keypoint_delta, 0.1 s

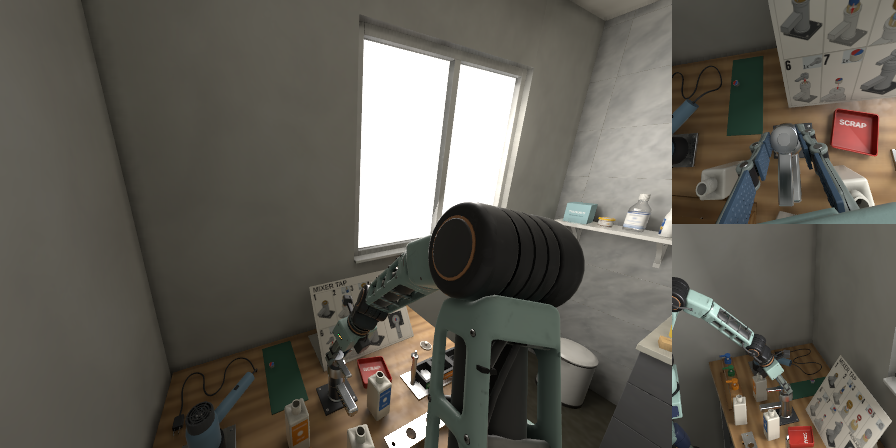R 5 561 559, -30 89 36, 82 5 57, 40. Base. Camera 728, 0 26 97, 100 0 0

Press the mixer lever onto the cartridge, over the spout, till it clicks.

R501508499508500503492500493 B500500500
